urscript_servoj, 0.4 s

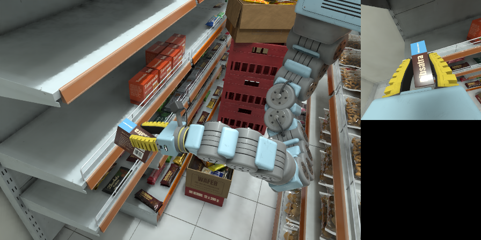R joints -91 12 -25 27 -111 -25 -148, 254 560 923, 88 37 -30, 39 -92 0, 36. Torso joints 26. Base. Camera -211 831 1411, 57 -52 -63, -64 -77 4
servoj([-1.5901, 0.2044, -0.4440, 0.4733, -1.9304, -0.4438, -2.5786])
rq_move(155)
set_torso([0.026])
set_base([0.000, 0.000, 0.0000])

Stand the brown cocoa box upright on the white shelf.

servoj([-1.4330, 0.2220, -0.4658, 0.4462, -1.8308, -0.4083, -2.6217])
rq_move(242)
